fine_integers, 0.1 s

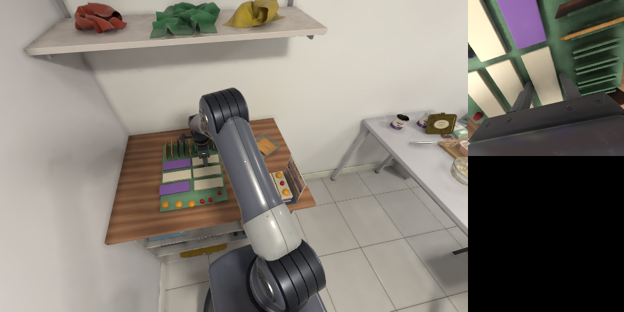R 617 108 21, 1 0 -100, 100 -8 1, 55. Base. Head -16 50. Camera 16 133 741, 62 -17 -77, -27 -96 0
61668,10796,2088,23054,21267,43,5531,0,0,0,-2709,8713

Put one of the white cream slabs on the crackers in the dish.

61733,10752,2092,23089,21299,138,5231,8,14,-1,-2696,8713
